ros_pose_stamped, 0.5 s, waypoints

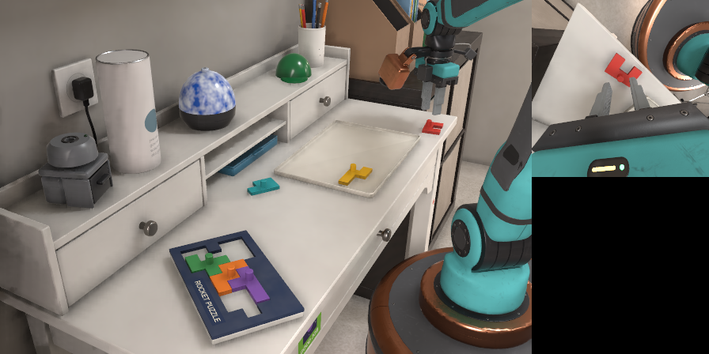R 271 -281 59, 0 1 -100, -79 62 0, 32. Camera 18 1093 558, 42 -78 -46, -89 -46 -1
pose: {position: {x: 0.2713, y: -0.2811, z: 0.0586}, orientation: {x: -0.438, y: 0.899, z: 0.002, w: 0.001}}
gripper: {position: 0.0323}

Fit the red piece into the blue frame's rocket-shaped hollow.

pose: {position: {x: 0.2714, y: -0.2803, z: 0.0255}, orientation: {x: -0.438, y: 0.899, z: -0.002, w: 0.002}}
